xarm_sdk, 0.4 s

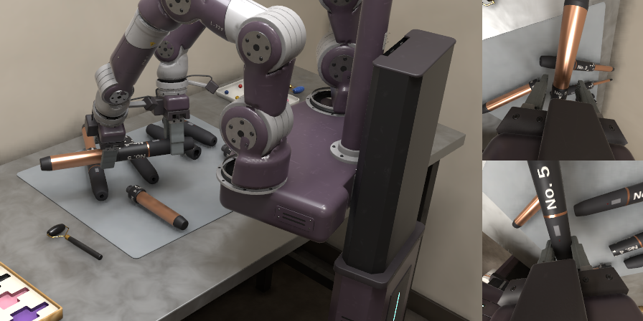R 350 2 963, -15 11 -98, 75 -64 -19, 34. L 448 124 972, 33 -28 -90, 69 -58 44, 56. Base. Camera -497 1322 1814, 40 -78 -49, -87 -49 7
right.set_servo_cartesian([349.9, 2.3, 963.2, -169.0, 0.8, 49.6])
right.set_gripper_position(306)
left.set_servo_cartesian([447.5, 124.2, 971.8, 154.2, 0.0, 50.1])
left.set_gripper_position(505)
base.move(0.0, 0.0, 0.0)

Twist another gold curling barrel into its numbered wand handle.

right.set_servo_cartesian([353.1, -1.7, 962.5, -169.6, 0.2, 50.3])
right.set_gripper_position(0)
left.set_servo_cartesian([451.2, 142.4, 1012.8, 164.7, 0.1, 50.1])
base.move(0.1, -0.2, 0.0)
